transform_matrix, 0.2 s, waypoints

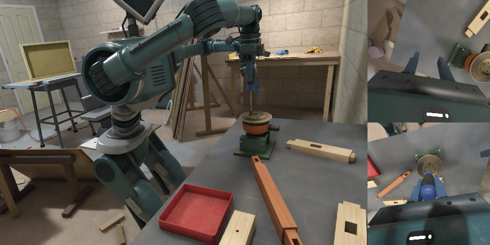R 432 85 1054, 0 1 -100, 16 99 1, 28. L 456 300 958, 31 0 -95, -3 -100 -1, 46. Base. Camera 464 -837 1227, -30 89 -34, 95 28 -10
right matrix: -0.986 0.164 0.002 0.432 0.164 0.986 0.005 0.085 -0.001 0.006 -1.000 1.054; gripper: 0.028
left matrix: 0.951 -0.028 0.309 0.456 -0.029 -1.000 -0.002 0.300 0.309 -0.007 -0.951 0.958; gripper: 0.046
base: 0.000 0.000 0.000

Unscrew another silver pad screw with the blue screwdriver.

right matrix: -0.781 0.625 0.002 0.432 0.625 0.781 0.006 0.085 0.002 0.006 -1.000 1.054; gripper: 0.000
left matrix: 0.951 -0.028 0.309 0.456 -0.029 -1.000 -0.001 0.300 0.309 -0.008 -0.951 0.958
